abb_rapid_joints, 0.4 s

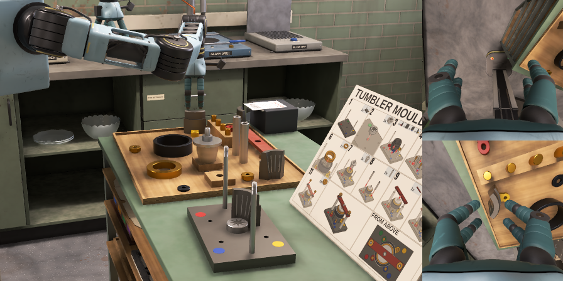R joints 72 32 -69 79 -108 97 -5, 551 -169 106, 0 0 -100, -66 -75 0, 40, tips 19 -28 131, 19 28 131, -19 27 131, -19 -28 131. L joints 101 36 -84 101 -79 100 -24, 453 115 247, 0 0 -100, 0 -100 0, 112, tips 19 66 131, 19 -66 131, -19 -66 131, -19 66 131. Torso joints 775. Base. Camera -589 -1473 576, 64 69 -32, 74 -68 1
T_ROB_R: MoveAbsJ [71.7,31.5,-69.0,78.9,-107.8,97.2,-5.2], vmax, fine, tool0;
T_ROB_R: g_MoveTo 39.6;
T_ROB_R: Set_thumb [18.7,-28.1,131.3];
T_ROB_R: Set_index [18.6,27.7,130.9];
T_ROB_R: Set_middle [-18.6,27.4,130.9];
T_ROB_R: Set_ring [-18.6,-28.3,130.8];
T_ROB_L: MoveAbsJ [100.7,36.5,-84.4,101.1,-79.2,100.0,-23.9], vmax, fine, tool0;
T_ROB_L: g_MoveTo 111.7;
T_ROB_L: Set_thumb [18.6,66.1,131.0];
T_ROB_L: Set_index [18.6,-66.1,131.0];
T_ROB_L: Set_middle [-18.6,-66.1,131.0];
T_ROB_L: Set_ring [-18.6,66.2,131.0];
Set_torso [775.1];
Set_base [0.0,0.0,0.0];

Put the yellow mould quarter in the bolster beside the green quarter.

T_ROB_R: MoveAbsJ [71.6,31.9,-69.0,79.1,-107.7,97.1,-5.4], vmax, fine, tool0;
T_ROB_R: Set_thumb [18.7,-28.0,131.3];
T_ROB_R: Set_index [18.6,27.8,130.9];
T_ROB_R: Set_middle [-18.6,27.5,130.6];
T_ROB_R: Set_ring [-18.6,-28.2,130.8];
